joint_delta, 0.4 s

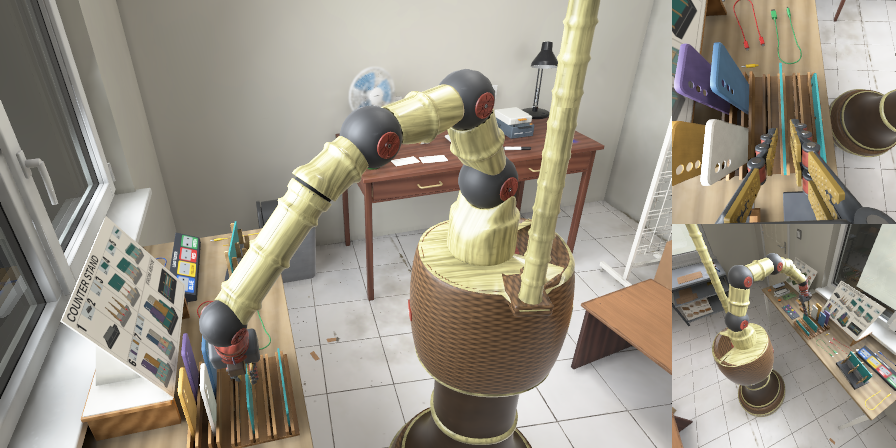R joints -34 25 60 50 -27 59 -52, 593 252 55, 8 -42 -90, -97 -22 1, 19. Torso joints 301. Base. Camera 325 1002 871, 5 -86 -51, -100 -3 -6

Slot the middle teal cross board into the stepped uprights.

R514515508499490474502500 B500500500
